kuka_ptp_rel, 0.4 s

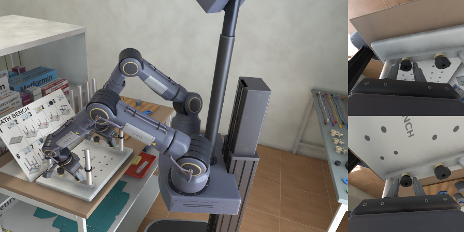R joints -30 61 -38 99 -6 46 -43, 427 -229 788, -24 -32 -92, 81 -59 0, 36. L joints -13 66 -9 72 11 56 57, 523 34 787, -23 -32 -92, 81 -59 0, 37. Torso joints 503. Base. Camera 188 979 1618, -5 -88 -47, -100 1 8

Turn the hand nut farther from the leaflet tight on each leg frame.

R: PTP_REL {A1 7.31, A2 0.79, A3 -2.22, A4 -7.37, A5 16.67, A6 11.52, A7 21.44}
R: GRIP(25.7)
L: PTP_REL {A1 -2.32, A2 8.19, A3 3.42, A4 -15.15, A5 -14.64, A6 18.40, A7 -27.36}
L: GRIP(26.0)
